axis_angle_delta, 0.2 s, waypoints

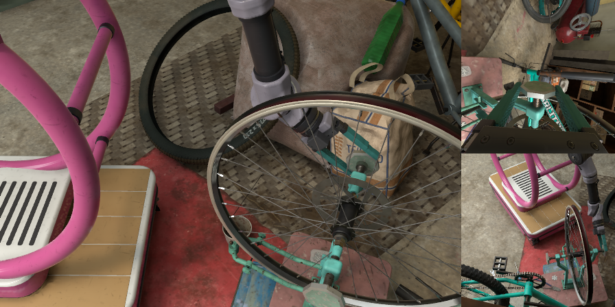R 917 -18 487, 79 -25 -55, 51 -21 83, 71. Camera 637 -709 1203, -1 71 -71, 100 1 0

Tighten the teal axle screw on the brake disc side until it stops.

position: 0.3 0.0 0.0; rotation: -0.37 -0.93 0.00 6.5; gripper: 8.0
